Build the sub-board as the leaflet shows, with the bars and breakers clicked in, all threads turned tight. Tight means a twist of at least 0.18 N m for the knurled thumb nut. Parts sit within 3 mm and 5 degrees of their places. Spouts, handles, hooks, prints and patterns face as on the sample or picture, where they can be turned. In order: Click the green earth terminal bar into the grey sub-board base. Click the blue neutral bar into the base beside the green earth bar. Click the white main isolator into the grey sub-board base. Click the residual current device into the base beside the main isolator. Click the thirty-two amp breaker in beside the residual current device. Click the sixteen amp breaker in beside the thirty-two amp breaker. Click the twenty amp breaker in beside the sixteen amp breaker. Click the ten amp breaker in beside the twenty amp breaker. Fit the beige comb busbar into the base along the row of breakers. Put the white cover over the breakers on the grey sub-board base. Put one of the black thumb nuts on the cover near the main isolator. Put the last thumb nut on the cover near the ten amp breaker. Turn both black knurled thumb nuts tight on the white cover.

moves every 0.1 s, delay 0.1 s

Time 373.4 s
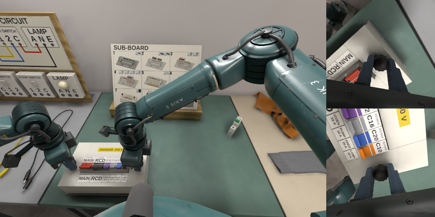C543 R480616305499600500526501597025e547529318 L424616306499600500455500589025e373559252 E493543

R501500500500558500500 L498500500500558500500
R501500499500558500500 L498501500500557500500
R500500499500558500500e498494499 L498501500500557500500
R500500499500558500500 L498501500500558500500
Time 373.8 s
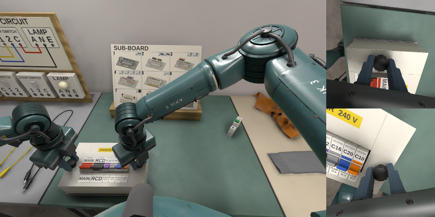C543 R480616305499600500589501546025e546528317 L424616306499600500535500594025e372558252 E493543

R500499499500557500500 L498501500500558500500
R500499499500557500500 L498501500500558500500
R500499499500558500500 L498501501500558500500
R499499499500557500500e496492498 L499501501500556500500
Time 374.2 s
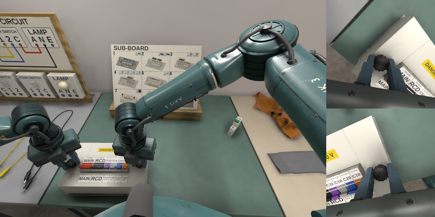C543 R480616305500600500594500467025e546526317 L424616306499600500593500537025e372557252 E493543

R499499499500551500500 L499501501500550500500
R499499499500542501510 L499501501500542500510
R499499500500528501508 L499501501500528500508
R499500500500514500500 L500500500500514500500
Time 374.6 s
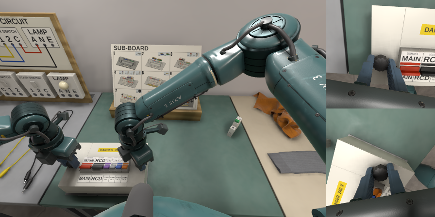C543 R480616305499600500553500415033e545524317 L424616306499600500596500472034e372556252 E493543

R500500500500505500500 L501500500500505500500
L500500500
hold
hold
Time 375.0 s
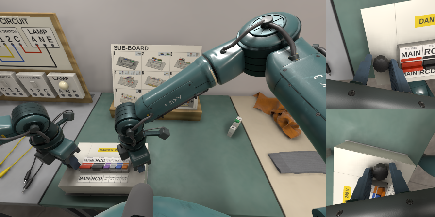C543 R480616305499600500547500412033e545524317 L424616306499600500594500465033e372556252 E493543

hold
hold
R500500500500484499500 L500500500500484500500e500497501
R500500500500467499500 L500500500500467500500
R500501500500453500500 L500499500500453500500
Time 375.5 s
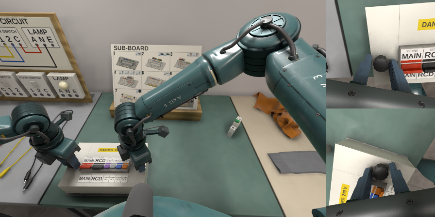C543 R480616305500600500565500424033e545525317 L424616306499600500599501486033e372555252 E493543

R501501500500447500500 L500500500500446500500
R501500500500443500500 L500500500500443500500
R500500500500442500500 L500500500500443500500
R500500500500442500500 L500500500500442500500
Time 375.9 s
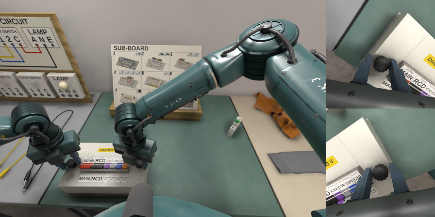C543 R480616305500600500600500493033e546527317 L424616306499600500579501561033e372557252 E493543

R500500500500442500500e500501500 L500500501500442500500
R500500500500442500500 L500500500500442500500
R500500500500442500500 L500500500500442500500
R500500500500442500500 L500500500500442500500e500501500
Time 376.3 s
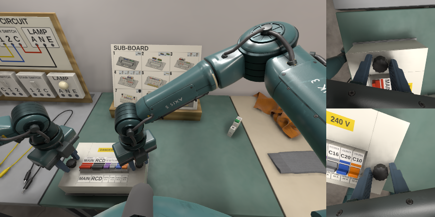C543 R481616305500600500573500569033e547528318 L424616306499600500509500600033e373559251 E493543

R500500500500442500500 L500500501500442500500
R500500500500442500500 L500500500500442500500
R500500500500443500500 L500500500500442500500
R500500500499443500500 L500500500500443500500
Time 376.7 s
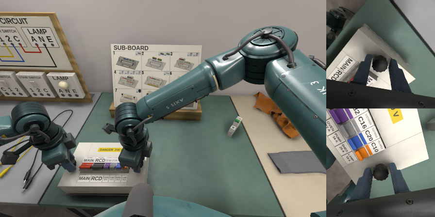C543 R480616305500600500499500600033e548530318 L424616306499600500432500574033e373560251 E493543

R500500500499442500500e500500500 L500500500501443500500
R500500500500442500500 L500500500500442500500
R500500499500442500500 L500500500500442500500
R500500499500442500500 L500500500500442500500
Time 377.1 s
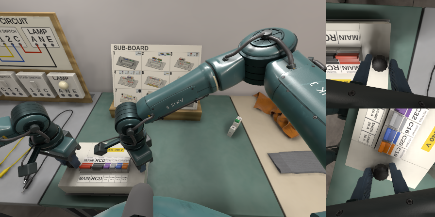C543 R480616305500600499419500559033e548530318 L424616306499600500400499490033e373562251 E493543

R500500501500442500500 L500500500500442500500
R500500500500442500500 L500500500500442500500e501502500
R500500500500442500500 L500500500500442500500
R500500500500442500500 L500500500500442500500
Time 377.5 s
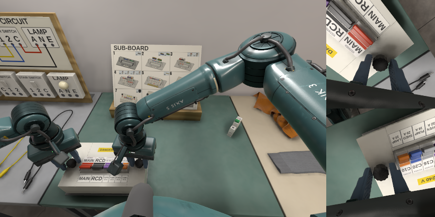C543 R480616305500600500400500490033e548532318 L424616306499600500432499427033e374563250 E493543

R500500500500442500500e500500500 L500500500500442500500
R500500500500442500500 L500500500500442500500
R500500500500444500500 L500500500500444500500
R500500500500449500500 L500500500500449500500
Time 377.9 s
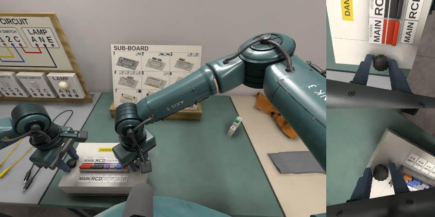C543 R480616305500600500447500415033e548532318 L424616306499600500517500401033e374566250 E493543

R500500500500458500467 L500500500500458500467
R500500500500473500500 L500500500500473500500
R500500500500486500500 L500500500500486500500
hold
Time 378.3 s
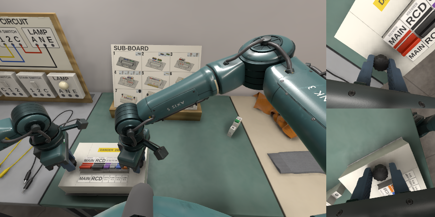C543 R480616305500600500479500402033e549533318 L424616306499600499549500413025e375567250 E493543

hold
hold
hold
hold
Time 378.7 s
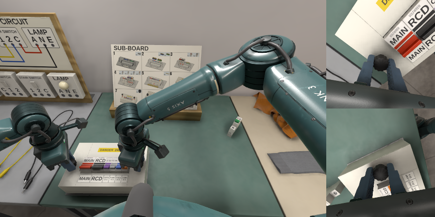C543 R480616305500600500479500402025e549533318 L424616306499600499549500413025e375567250 E493543

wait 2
R500501500500516500500 L500500501500516500500
R500500500500533500500e497496499 L500500501500533500500
R500500500500547500500 L500500501500548500500e498493502
R499500500500552500500 L500500501500552500500
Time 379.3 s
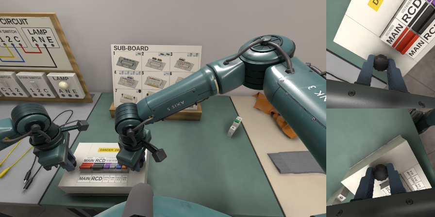C543 R480615305500600500452500412025e548531318 L424616306499600499522500403025e374565250 E493543

R500500500500491500500 L500500500500491500500
R500500501500471500500
hold
hold
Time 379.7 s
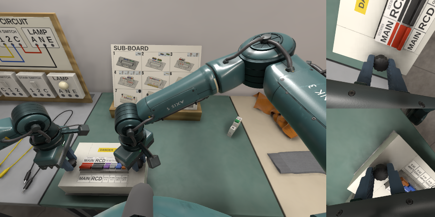C543 R480616305500600500449500414025e548532318 L424616306499600500520500402025e375566250 E493543

hold
R501500500500498500510 L500500500500499500510
R501500500500498500509 L500500500500499500509
R500500500500499500500
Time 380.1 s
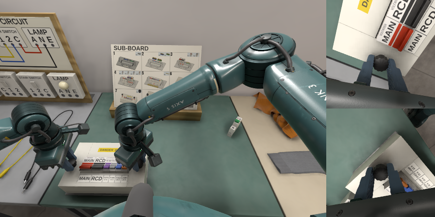C543 R481616305500600500450500413034e549532318 L424616306499600500520500402034e375566250 E493543

hold
hold
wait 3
R500500499
hold
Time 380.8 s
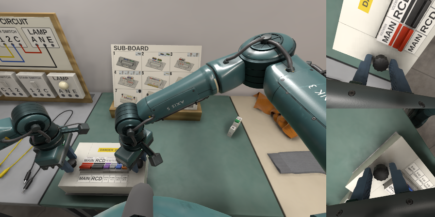C543 R480616305500600500450500413034e548532318 L424616306499600500521500402034e375566250 E493543

hold
hold
R501488500501501500500 L499488500500501500500
R503475500501503501500 L496475500501502501500
R511462501504508504500 L488463501505506503500
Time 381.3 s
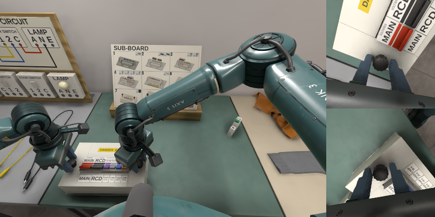C543 R481613305499600501450500414034e550529318 L423613306499600500520500402034e374564250 E493543

R521459502507515507526 L478459502508511505526
R532465503510523511500 L464465503512518508500
R539475503510527514500 L455474503515523511500
R536484502508525514500 L459483503514522511500
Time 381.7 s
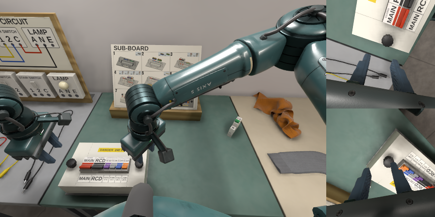C543 R491598306489599513430501429047e569518315 L412598307491599514500514401048e368554239 E493543

R527489502506520512500 L470489502510516510500
R514495501503511507500e521497492 L484496502505509506500
R505499501501504502500 L494499502
hold
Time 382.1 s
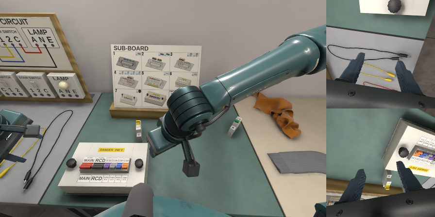C543 R500594306478595524415494447060e580517312 L401594307484595528478525406060e366548231 E493543

hold
hold
hold
hold
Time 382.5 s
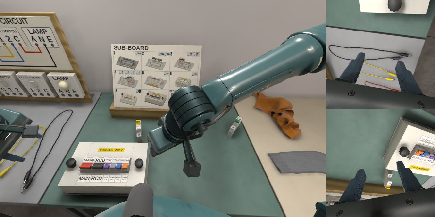C543 R500594307479595524415494447060e580517312 L401594307484595528478525406060e366548231 E493543

hold
hold
hold
hold
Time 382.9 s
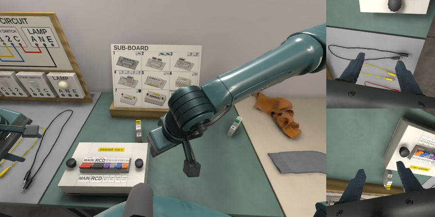C543 R500594307479595523415494447060e580517312 L401594307484595528478525405060e366548231 E493543

hold
hold
hold
hold
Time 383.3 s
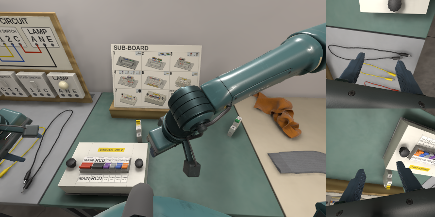C543 R500594307479595523415494447060e580517312 L401594307484595528478525405060e366548231 E493543

done
